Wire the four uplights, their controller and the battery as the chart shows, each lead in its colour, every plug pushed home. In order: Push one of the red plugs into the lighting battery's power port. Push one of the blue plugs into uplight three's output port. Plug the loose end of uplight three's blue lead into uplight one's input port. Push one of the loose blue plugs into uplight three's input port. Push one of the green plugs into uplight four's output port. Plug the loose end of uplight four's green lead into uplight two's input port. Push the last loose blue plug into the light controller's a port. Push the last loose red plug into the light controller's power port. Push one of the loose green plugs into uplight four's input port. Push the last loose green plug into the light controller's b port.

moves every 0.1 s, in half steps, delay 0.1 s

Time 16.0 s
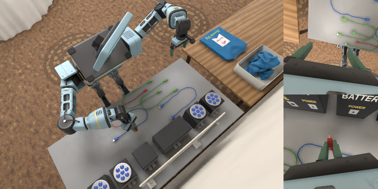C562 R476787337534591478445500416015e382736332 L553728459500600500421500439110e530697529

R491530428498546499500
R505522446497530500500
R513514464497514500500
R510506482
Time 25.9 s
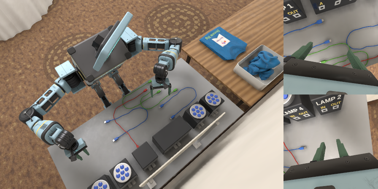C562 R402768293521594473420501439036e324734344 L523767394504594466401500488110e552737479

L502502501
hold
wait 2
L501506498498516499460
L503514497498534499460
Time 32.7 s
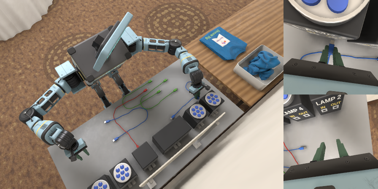C562 R402768293521594473420501440036e324734344 L594794401520594473421500439015e552748486

L505504494
L507504492
L508502491
L509500489
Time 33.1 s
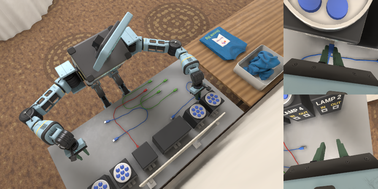C562 R402768293521594473420501439036e324734344 L595794400521594473421500439015e552748485

L514500481
L518500476
L516500479
hold
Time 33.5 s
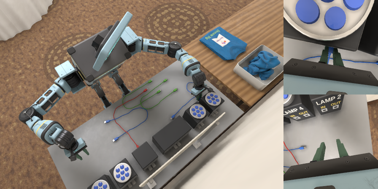C562 R402767293522594473420501439036e325734344 L597794398519595475421499439015e551748480

hold
L507502495
L502502501e503494521
L499500502
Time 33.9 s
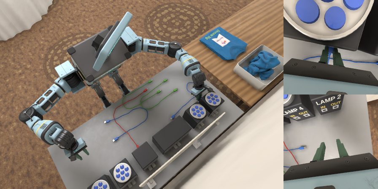C562 R402768293522594473420501440036e324734344 L597794398520594474421500439015e551748480

hold
hold
L500500500
hold
L499500502
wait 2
L497500503500500500521
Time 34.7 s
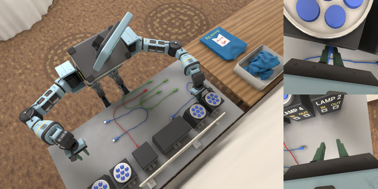C562 R402768293521594473420501440036e324734344 L597794398521594473421500439015e552747482

hold
hold
hold
L499488502
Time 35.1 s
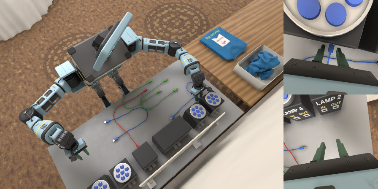C562 R402768293521594473420501439036e324734344 L596794399521594473421500438036e552747483

L495468506
L483450507500508500500
L466440505500522497500
L449444495500534494500
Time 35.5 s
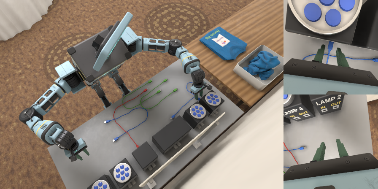C562 R402768293521594473420501439036e324734344 L595788400520594472420500441036e552745484

L435456477499540492500
L428474463499540492500
L426486457498540493500e499494489
L428494452497542495500
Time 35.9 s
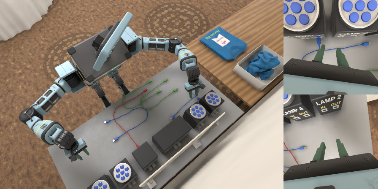C562 R402768293521594473420501439036e324734344 L581778395517593466406505465036e552743486

L429500448497542495500
L430506446497540495500
L433510446495540493500
L434516445494542495500
